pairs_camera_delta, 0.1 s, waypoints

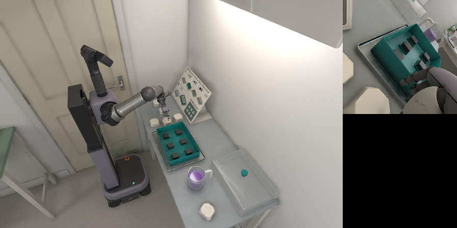R -39 11 1492, 3 73 68, 38 62 -69, 57, tips 13 -8 104, 12 86 105, 6 36 62, -8 34 55. Base. Camera 1099, -3 -73 -68

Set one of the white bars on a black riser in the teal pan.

position x=+0 y=+10 z=+10 grip=-1 thumb thumb_x=+0 thumb_y=+0 thumb_z=-1 index index_x=+0 index_y=+0 index_z=+0 middle middle_x=+0 middle_y=+0 middle_z=-1 ring ring_x=+0 ring_y=+0 ring_z=+0 | base forward=+0 left=+0 turn_left=+0.0
